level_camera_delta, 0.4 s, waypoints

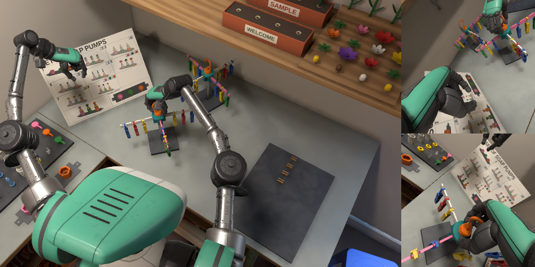R -166 973 794, -1 100 0, -84 0 54, 35, tips 15 22 125, 21 72 125, 4 72 126, -13 73 122, -28 74 109. L -463 890 895, 1 100 0, -91 1 -42, 9, tips 15 -30 124, 15 -65 126, 7 -43 74, -10 -41 66, -22 -39 60. Base. Camera 1181, 0 82 58, 100 0 0

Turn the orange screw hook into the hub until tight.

R500499500500501500489t500506500i500495500m500494500r500494500l500495500 L500500500500500500500t500500500i500501500m500500500r500500499l500500500 B500500500
